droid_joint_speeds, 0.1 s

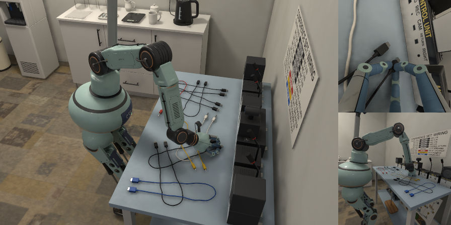R joints 29 55 102 104 52 -98, 566 -127 16, 67 46 -58, 73 -56 40, 8, tips 0 -14 144, 5 3 140, -12 9 144. Torso joints 286. Base. Camera 596 -1158 1027, -20 76 -62, 97 25 0

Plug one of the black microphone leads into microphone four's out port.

[0.01, -0.17, 0.07, -0.08, -0.02, 0.11, 1.00, 0.000, -0.012, 0.017, 0.010, 0.010, 0.011, -0.021, 0.009, 0.010, 0.000, 0.000, 0.000, 0.00]
